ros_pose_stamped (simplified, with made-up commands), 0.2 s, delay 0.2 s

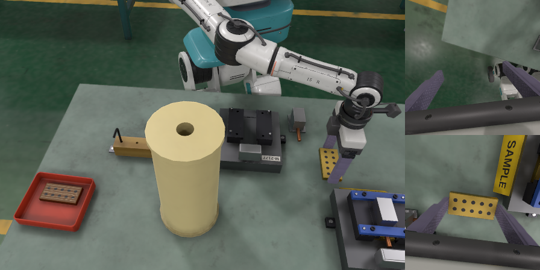R 566 23 48, 0 0 -100, 89 -45 0, 100. L 398 362 293, 0 0 -100, 0 -100 0, 128. Base. Camera 952 -484 790, -61 22 -76, 34 94 0
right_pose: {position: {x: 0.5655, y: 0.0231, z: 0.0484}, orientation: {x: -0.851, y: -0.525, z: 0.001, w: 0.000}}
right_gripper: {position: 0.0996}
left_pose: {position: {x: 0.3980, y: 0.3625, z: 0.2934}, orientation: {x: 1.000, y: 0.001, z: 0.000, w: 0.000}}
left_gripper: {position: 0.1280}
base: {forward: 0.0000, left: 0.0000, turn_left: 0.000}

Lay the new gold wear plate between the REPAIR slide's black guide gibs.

right_pose: {position: {x: 0.5159, y: 0.0054, z: 0.0992}, orientation: {x: -0.855, y: -0.518, z: 0.000, w: -0.001}}
right_gripper: {position: 0.0896}
left_pose: {position: {x: 0.3977, y: 0.3625, z: 0.2935}, orientation: {x: 1.000, y: 0.001, z: 0.000, w: 0.000}}
base: {forward: 0.0002, left: -0.0001, turn_left: 0.000}
